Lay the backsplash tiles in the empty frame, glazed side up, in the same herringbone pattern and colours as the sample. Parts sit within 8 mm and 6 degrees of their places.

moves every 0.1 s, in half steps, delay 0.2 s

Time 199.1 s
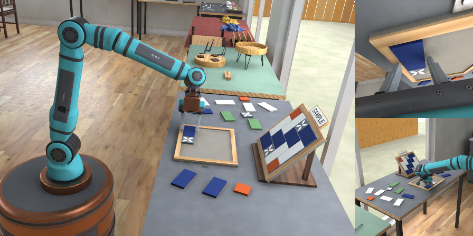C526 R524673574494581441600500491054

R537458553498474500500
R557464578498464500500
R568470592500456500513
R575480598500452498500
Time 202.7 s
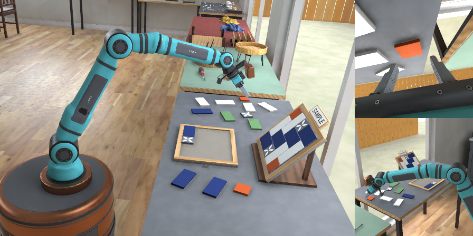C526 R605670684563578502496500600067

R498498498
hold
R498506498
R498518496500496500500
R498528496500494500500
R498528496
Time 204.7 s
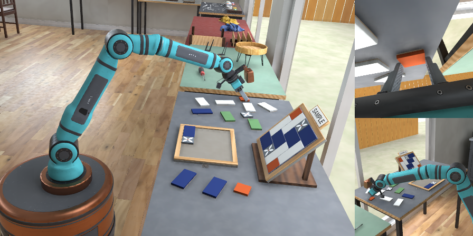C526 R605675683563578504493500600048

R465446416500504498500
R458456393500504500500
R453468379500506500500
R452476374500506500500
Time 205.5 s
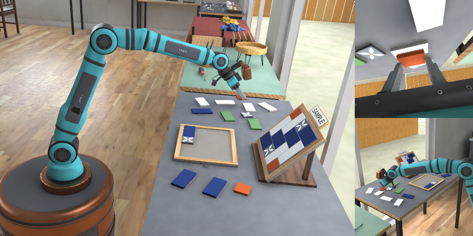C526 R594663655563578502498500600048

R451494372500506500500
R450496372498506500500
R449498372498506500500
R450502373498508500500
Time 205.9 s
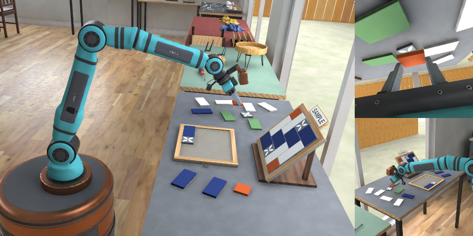C526 R584662630563578500501500600048

R451504373
R451508374500506502500
R450508374500506500500
R450512376500506500500
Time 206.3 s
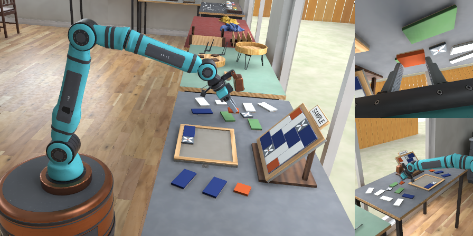C526 R577662610563577497505500600048

R455518386500506500500
R461520402
R470520428
R478518452498502500500
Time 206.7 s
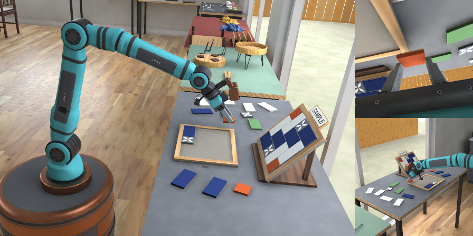C526 R569665589563577496508499600048

R488512475
hold
R498498498
hold
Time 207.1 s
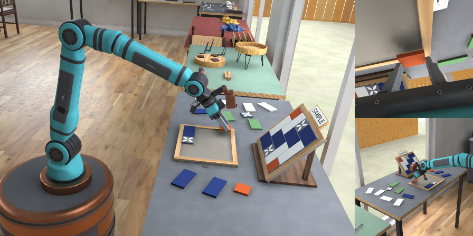C526 R565669578563578495509500600048

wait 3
R498496504
hold
hold
R498498502
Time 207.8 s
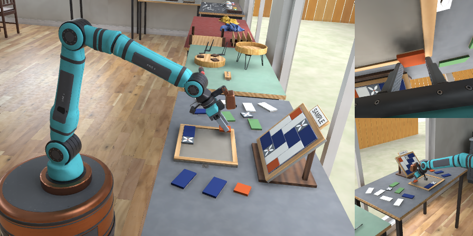C526 R565669578563578494509500600048

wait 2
R498504502
R498512502
R500518502
R498520500
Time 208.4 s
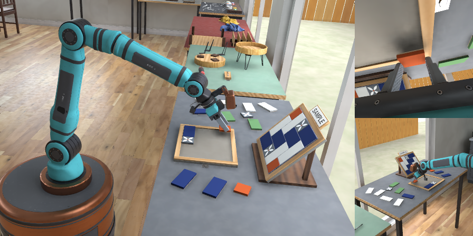C526 R565669579563578494509500600048

R498516500
R498510500500500500510
R498502500500500500507
hold
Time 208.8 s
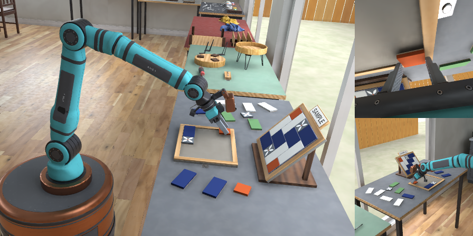C526 R565673579563578494509500600048

hold
R498498502
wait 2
R498486502
R503472506
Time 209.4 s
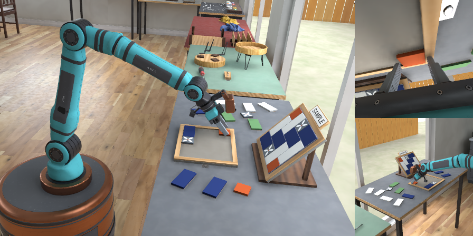C526 R565673579563578494509500600054

R514458525500496500500
R529452550500490500500
R547458578500484500500
R557468596500482500512
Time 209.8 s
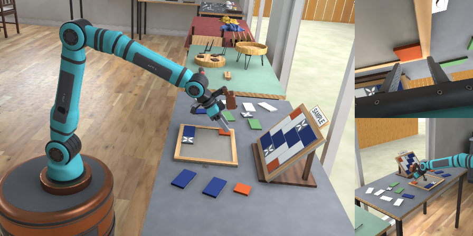C526 R566669581563578495508500600055

R565480607500480500500
R568488611500480500500
R567494611502478498500
R567500609502478498500
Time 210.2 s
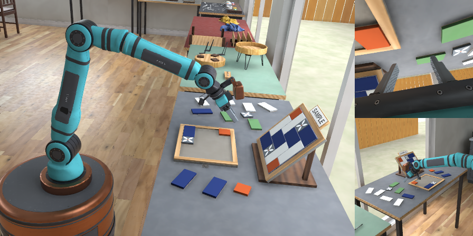C526 R576664597562578501497500600067

R566504609502478498500
R565512608500480500500
R559516599500482500500
R552522586500486500500
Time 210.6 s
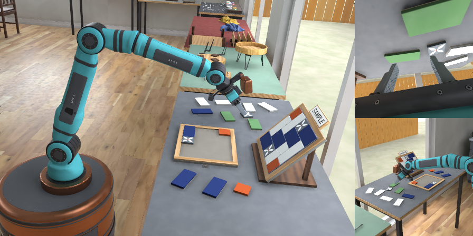C526 R590665618562578511483500599067

R537522562500490498500
R524522540502494498500
R510512521
hold
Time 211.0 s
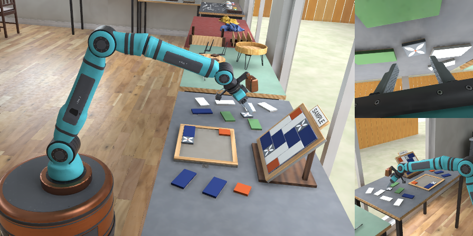C526 R597669630561578514477501597067

hold
hold
hold
hold
hold
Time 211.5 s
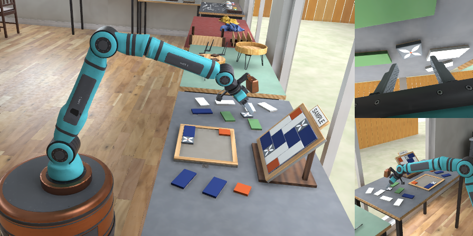C526 R598670632561578516476500597067

R499498498
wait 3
R500510498500502500500
R500524498500506500500
R502530499
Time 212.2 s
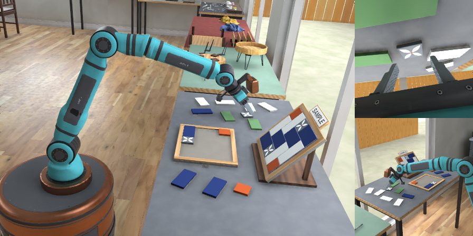C526 R598670632561578516476500597067

R500526500
R498514500
hold
hold
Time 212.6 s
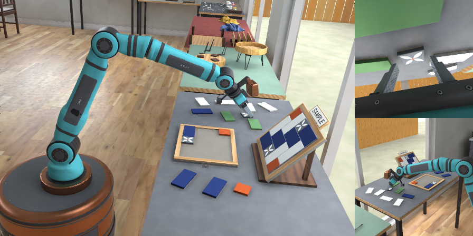C526 R599675632561578514478500598067

R498498500500500500472
hold
hold
hold
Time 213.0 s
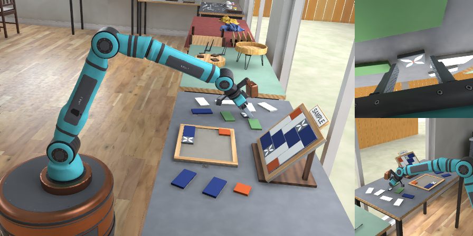C526 R599676632561578514478500598061

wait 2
R498484500
R497468497
R488450479500502498500
R477440454500506498500
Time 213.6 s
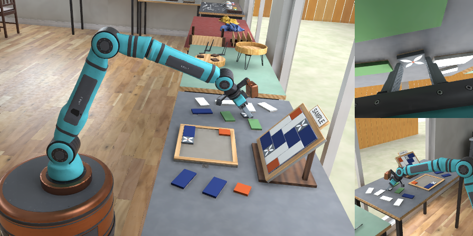C526 R599676632561578514478500598048

R462444422500510500500
R451454400500512500500
R445468385498514500500
R444476381498514500500
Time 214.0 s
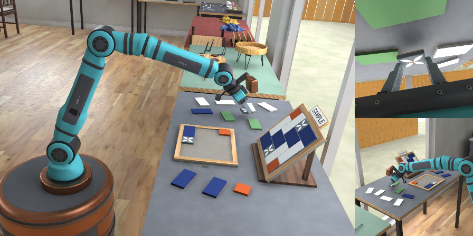C526 R596667625562577512481499598048

R444484380498514500500
R443490380500514502500
R443494379500514502500
R441496378500516500500
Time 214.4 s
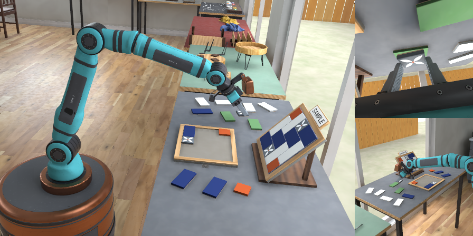C526 R586662605563577507489500599048

R442500380498516500500
R442504379498514500500
R443508381498514500500
R444514382500514500500
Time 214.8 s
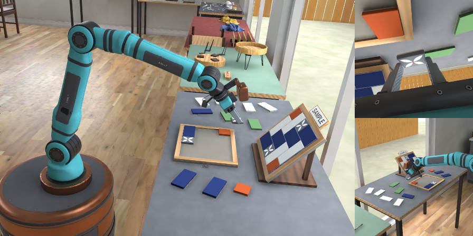C526 R576662583563577502498499600048

R448518393500512500500
R454520408500510500500
R466524432498508502500
R477522455
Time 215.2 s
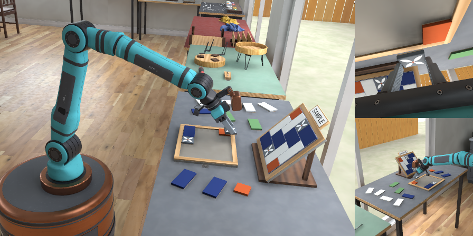C526 R567665563563577497506499600048

R488512479
R493504493
hold
hold
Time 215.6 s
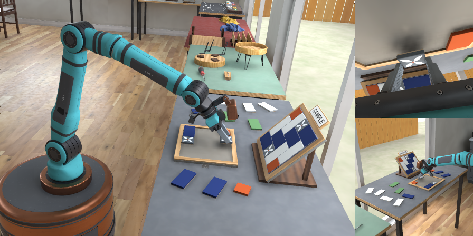C526 R563669553562578494509500600048

hold
hold
hold
R498496504
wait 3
R498504504
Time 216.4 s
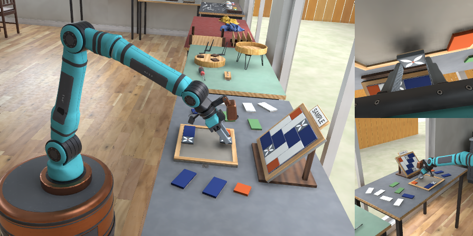C526 R562669553562578494509500600048

R498512504
R498518504
R498518502
R498514502
R498510500500500500510
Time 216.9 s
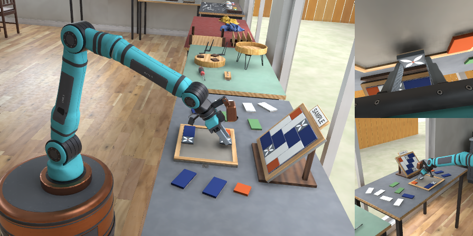C526 R562671553562578494509500600048

R498504500500500500507
hold
hold
hold
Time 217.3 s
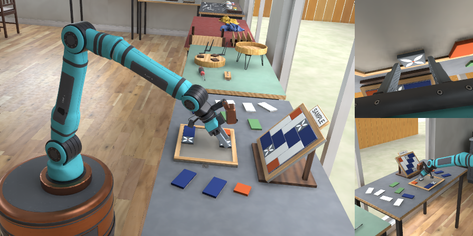C526 R562673553562578494509500600055

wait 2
R498484502
R498472496500502500500
R500456476500504498500
R503450449500508498500
R506454417500512500500
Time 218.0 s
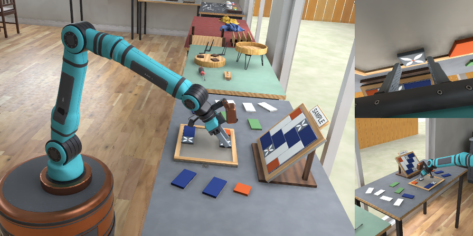C526 R562672553562578494509500600055

R508462396500516500512
R511474382500518500500
R511482377500518500500
R509490374498518500500
